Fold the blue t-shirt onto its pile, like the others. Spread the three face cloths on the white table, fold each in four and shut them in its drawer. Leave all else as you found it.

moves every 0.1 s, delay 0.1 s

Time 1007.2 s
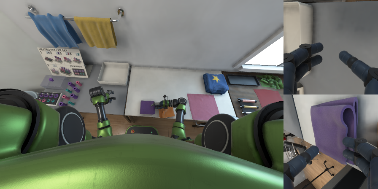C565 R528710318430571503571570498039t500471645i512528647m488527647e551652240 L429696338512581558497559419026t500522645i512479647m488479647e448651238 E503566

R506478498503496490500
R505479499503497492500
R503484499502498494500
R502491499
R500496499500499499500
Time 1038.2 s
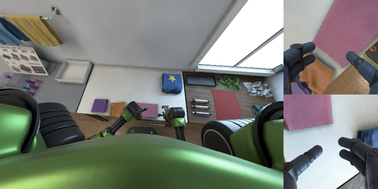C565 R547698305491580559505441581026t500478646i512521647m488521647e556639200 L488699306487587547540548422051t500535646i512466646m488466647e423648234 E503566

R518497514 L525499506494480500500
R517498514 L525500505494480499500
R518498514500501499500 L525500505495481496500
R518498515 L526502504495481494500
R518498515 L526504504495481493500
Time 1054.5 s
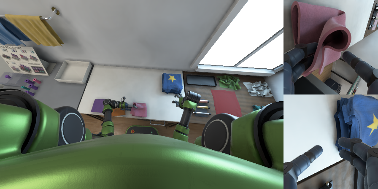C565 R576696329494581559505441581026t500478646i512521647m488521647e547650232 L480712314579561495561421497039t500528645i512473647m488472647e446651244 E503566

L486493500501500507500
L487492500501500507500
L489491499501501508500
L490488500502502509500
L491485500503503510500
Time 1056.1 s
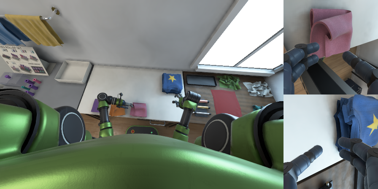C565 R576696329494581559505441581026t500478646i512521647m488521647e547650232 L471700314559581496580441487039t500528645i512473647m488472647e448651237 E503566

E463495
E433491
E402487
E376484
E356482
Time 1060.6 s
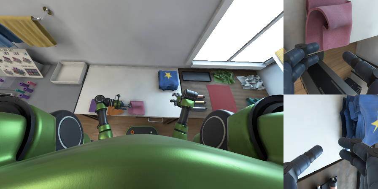C566 R572696331492581558500442581026t500478646i512521647m488521647e548650231 L467701311559581499580441491039t500528645i512473647m488472647e449650232 E500566

B443481499
B440481500
B440481500
B442481499
B445482499
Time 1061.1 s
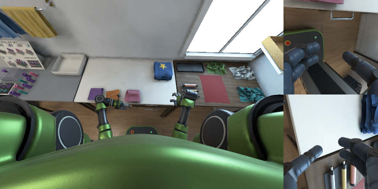C565 R571696333491581559501441581026t500478646i512521647m488521647e547650234 L467700313559581499580441491039t500528645i512473647m488472647e448651235 E500566

B451484500
B460487500
B469490500
B480494500
B492498500
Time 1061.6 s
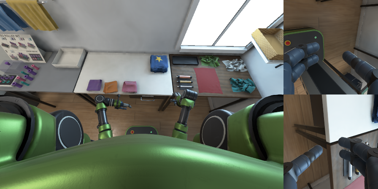C565 R571696334491580559501441581026t500478646i512521647m488521647e547650236 L466700314559581500580441490039t500528645i512473647m488472647e448651237 E500566

hold
hold
hold
hold
hold
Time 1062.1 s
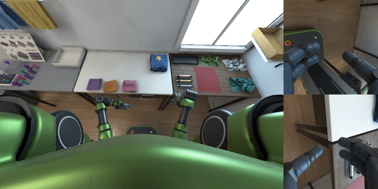C565 R572696333491581558501441581026t500478646i512521647m488521647e548650233 L467701312559581499580441491039t500528645i512473647m488472647e449650234 E500566

hold
hold
hold
hold
R500504499e500504500 L500504499e500504500
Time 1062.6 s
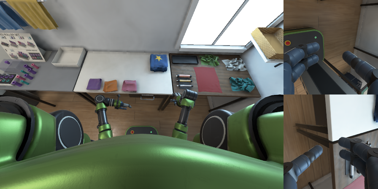C565 R571696333491581559501441581026t500478646i512521647m488521647e547650234 L467700313559581499580441491039t500528645i512473647m488472647e448651235 E500566

R500512499e500512500 L500512499e500512500
R500521498e500520500 L500521499e500520500
R500527499e500524500 L500527499e500524501
R500528499e500525499 L500528499e500525501
R500526499e500525500 L500526500e500525500
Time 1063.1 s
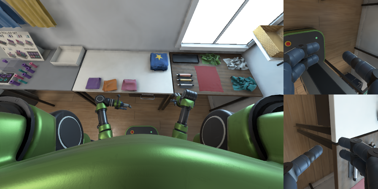C565 R571697333491581559501441581026t500478646i512521647m488521647e547650234 L467701313559581499580441491039t500528645i512473647m488472647e448651235 E500566

R500521499e500525500 L500521500e500525500
R500512499e500519501 L500512499e500519499
hold
hold
hold
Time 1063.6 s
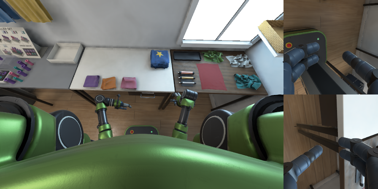C565 R571696333491581559501441581026t500478646i512521647m488521647e547650234 L467700313559581499580441491039t500528645i512473647m488472647e448650235 E500566

hold
R498501499t500498500i500503500m500502500 L500500500501501500500t500501500i500499500m500499500
R497502499501500500500t500492500i500509500m500508500 L500499500502501501500
R495502498502500500500 L500499500504502501500
R494503498 L500498500505503502500
R492503498503500500500 L500497500506504502500
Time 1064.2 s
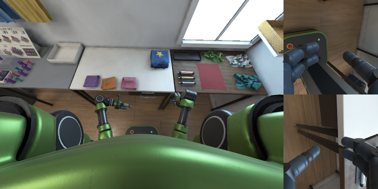C565 R571696333491580559501440580038t500472646i512527647m488527647e547650233 L467700313558581500581442488040t500529645i512472647m488472647e448650234 E500566

R490504498503500500500 L500497500507504502500
R488506498504500500500 L500497501508505503500
R487507498504501499500 L500496501509506503500
R486507498505501499500 L500495502510507504500
R484508497505500499500 L500495503512507504500
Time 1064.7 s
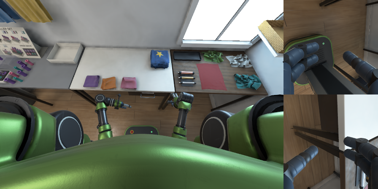C565 R566699333492577563501437577043t500470646i512530647m488529647e547649228 L467699314555583506582447476040t500529645i512472647m488471647e448650234 E500566

R483509497505500500500 L499496503513508505500
R482509497505500500500 L499495503513508504500
R482509498506500500500 L499495503513508505500
R482509499506500500500 L499495504513508505500
R482510498506501500500 L499496504513508505500
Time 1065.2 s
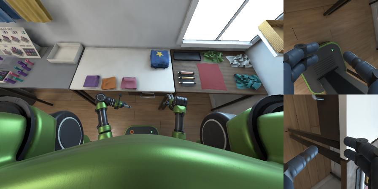C565 R558703332493572569500431572043t500470646i512530647m488529647e549647221 L466697316551585516581460457040t500529645i512472647m488471647e448650232 E500566

R482510498506501500500 L499496505513508504500
R482510498506500499500 L500497505513508504500
R482510499506500499500 L499497505513508505500
R482510499505500500500 L499496505513508505500
R482510499505500500500 L498496505513508505500
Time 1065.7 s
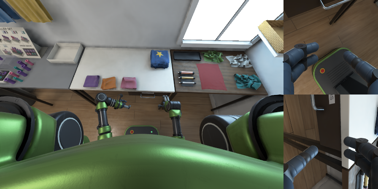C565 R550707332495565575500424565043t500470646i512530647m488529647e553645216 L466695318547584527577477440040t500529645i512472647m488471647e448650230 E500566

R482510499505500500500 L498496505513509505500
R482510499505501500500 L498497505513509505500
R483510500505501500500 L498497506514510505500
R482511500504501500500 L498497506515511506500
R482511501504501499500 L497497506515512508500
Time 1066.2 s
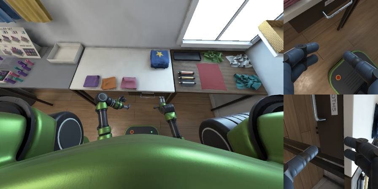C565 R542712332496559580501420559043t500470646i512530647m488529647e560645215 L465694321545581538568496427040t500529645i512472647m488471647e448649229 E500566

R482510501504501499500 L497497506515512508500
R482510502504501500500 L497497507515512508500
R482510502504501500500 L497497508516512508500
R482511502504500500500 L496497508516512508500
R482511502504500500500 L496498508516512508500
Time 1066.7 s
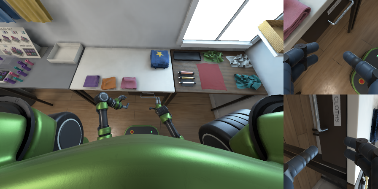C565 R534717333498554584501416554043t500470646i512530647m488529647e566646219 L464692325544575549552523418040t500529645i512472647m488471647e447649228 E500566

R482511502504501500500 L495498508515512508500
R483511502504501499500 L495498509515512508500
R483511502503501499500 L495498509515512508500
R482511503503501500500 L495498510516512508500
R483511504504501500500 L494498510515511508500
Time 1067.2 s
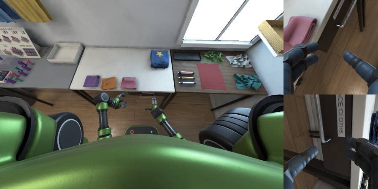C565 R526722334500549587501413549043t500470646i512530647m488529647e568647226 L461691329545568558532548418040t500529645i512472647m488471647e447649227 E500566

R483511504504501500500 L494498510515511508500
R485510503503500500500 L495498509514510507500
R486509503503500500500 L495499508513509506500
R488508503503500500500 L496499507511508506500
R489507502 L496499506509507505500
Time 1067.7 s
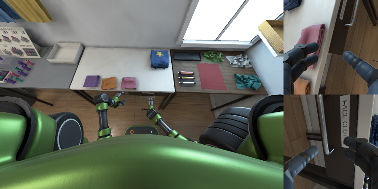C565 R519727336501544590501410544043t500470646i512530647m488529647e567649233 L459690334549559564511569428040t500529645i512472647m488471647e448649226 E500566

R490506502502501500500 L497499505508506504500
R492505501 L497499505507505503500
R494504501 L498499504506504503500
R496502501501500500500 L498499503504503502500
R498501500
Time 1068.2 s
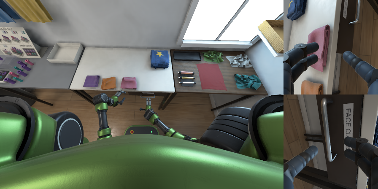C565 R515730337502541591502409541043t500470646i512530647m488529647e565650237 L458690337551554567500578437040t500529645i512472647m488471647e448649226 E500566

L500500500501501501500
L500500499
hold
hold
hold
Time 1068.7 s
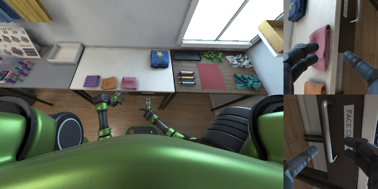C565 R514730337502540591501409540043t500470646i512530647m488529647e565650238 L457690337552553567498579439040t500529645i512472647m488471647e448649227 E500566

hold
R501500500
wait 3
R500501501
R500503503501500500500
R500506507502500500500
R499508510503500500500
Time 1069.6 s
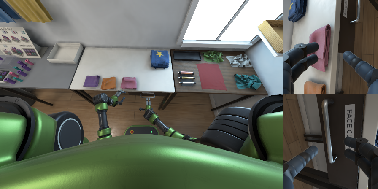C565 R514731338502540592501408540043t500470646i512530647m488529647e564651238 L457690337552553567498579439040t500529645i512472647m488471647e448649227 E500566

R499509512503500499500
R499509512503500499500
R500508513503500500500
R500508513503500500500
R500507514
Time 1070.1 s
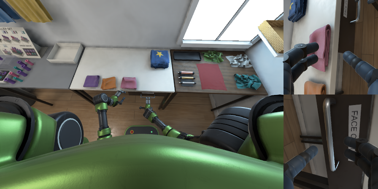C565 R514735344502535593501407535043t500470646i512530647m488529647e560651243 L457690337552553567498579439040t500529645i512472647m488471647e448649227 E500566

R500506514
R501506514
R501505514
R501503511
R500502508
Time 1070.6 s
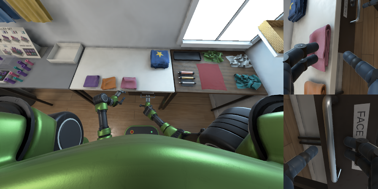C565 R514738351503534594501406534043t500470646i512530647m488529647e555652248 L457690337552553567498579439040t500529645i512472647m488471647e448649227 E500566

hold
R500500501
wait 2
Rt500505500i500495500m500495500
hold
Rt500506500i500495500m500495500
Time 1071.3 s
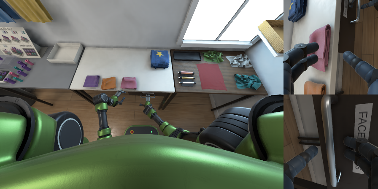C565 R514738352503534594501406534041t500470646i512529647m488529647e554652249 L457690337552553567498579439040t500529645i512472647m488471647e448649227 E500566

Rt500505500i500495500m500495500
Rt500505500i500495500m500495500
Rt500505500i500495500m500495500
Rt500505500i500495500m500495500
Rt500505500i500495500m500495500
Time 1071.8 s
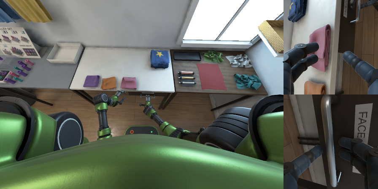C565 R514738352503534594501406534025t500479646i512521647m488521647e554652249 L457690337552553567498579439040t500529645i512472647m488471647e448649227 E500566

Rt500505500i500495500m500495500
Rt500505500i500495500m500495500
Rt500505500i500495500m500495500
Rt500505500i500494500m500495500
Rt500506500i500494500m500495500
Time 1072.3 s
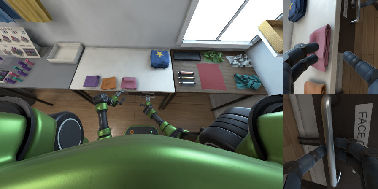C565 R514738352503534594501406534010t500487646i512514647m488514647e554652249 L457690337552553567498579439040t500529645i512472647m488471647e448649227 E500566

Rt500506500i500494500m500495500
Rt500505500i500494500m500495500
Rt500502499i500499499m500499499
Rt500508496i500495497m500495497
Rt500516491i500489494m500489494
